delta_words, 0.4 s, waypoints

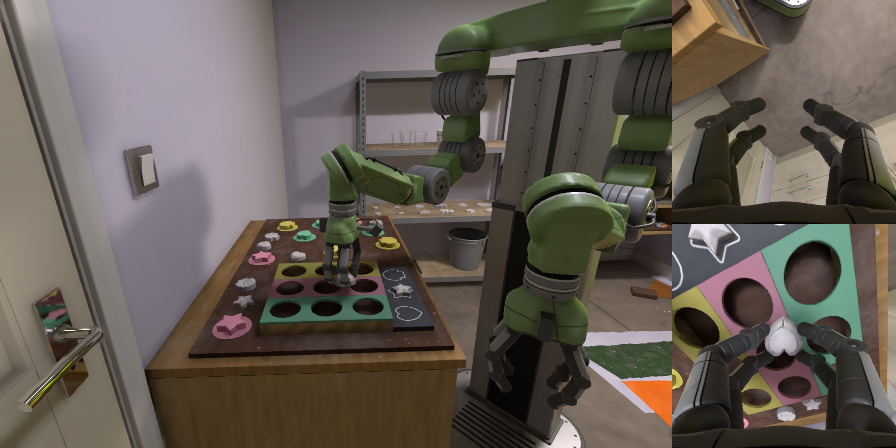R 6 366 696, -1 100 0, -36 0 -93, 29, tips 19 -23 146, 18 23 146, -18 22 146, -18 -22 146. L 266 377 382, 0 100 0, 87 0 -49, 41, tips 19 29 146, 18 -29 147, -18 -30 147, -18 29 147. Base. Camera 456, -1 33 95, 100 3 0

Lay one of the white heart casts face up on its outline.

R right 115 down 4 near 41 ccw 17 tipright 1 close 15t500507498i500489497m500491497r500509497 L right 0 close 1t500500500i500500500m500500500r500500500 B500500500
